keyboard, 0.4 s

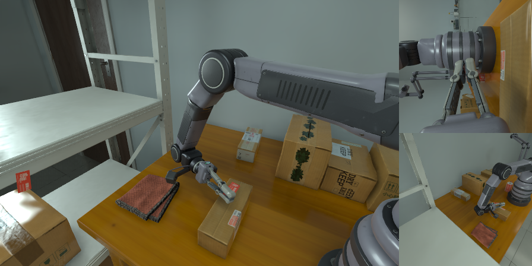R 67 319 319, 57 5 -82, -24 96 -11, 1. Camera 436, 0 45 89, 100 -1 0

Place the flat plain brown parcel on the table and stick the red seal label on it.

> a1 f18 w1 k1 j1 x1
